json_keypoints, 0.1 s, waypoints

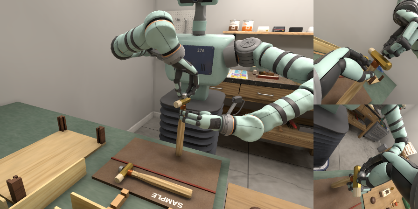R 454 73 1094, 3 -1 -100, -71 71 -2, 14, tips 13 25 105, 20 52 105, 5 52 105. L 457 79 1030, -27 -96 0, -96 27 -12, 10, tips 14 -29 105, 19 -52 105, 5 -50 105. Base. Camera 993 224 1260, -85 -39 -35, -42 91 3
{"right": {"points": [450.8, 74.2, 1214.4, 466.2, 61.4, 1094.9, 442.2, 85.5, 1094.1], "thumb": [13.0, 25.0, 104.7], "index": [19.7, 51.5, 104.6], "middle": [5.5, 51.6, 105.0]}, "left": {"points": [488.8, 194.5, 1030.9, 442.5, 82.9, 1028.7, 471.1, 74.9, 1032.2], "thumb": [14.4, -28.5, 104.6], "index": [19.2, -52.0, 105.0], "middle": [4.7, -50.0, 105.1]}, "base": [0.0, 0.0, 0.000]}

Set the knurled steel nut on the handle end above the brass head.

{"right": {"points": [451.6, 76.8, 1213.4, 456.2, 64.1, 1093.7, 452.6, 83.7, 1093.2], "thumb": [14.0, 35.5, 102.0], "index": [19.0, 46.9, 103.2], "middle": [5.2, 46.2, 102.9]}, "left": {"points": [488.8, 195.5, 1031.2, 447.3, 82.5, 1029.5, 466.4, 77.2, 1031.8], "thumb": [16.1, -52.7, 94.4], "index": [17.9, -40.9, 100.9], "middle": [4.6, -39.3, 100.4]}, "base": [-0.2, 0.1, 0.000]}
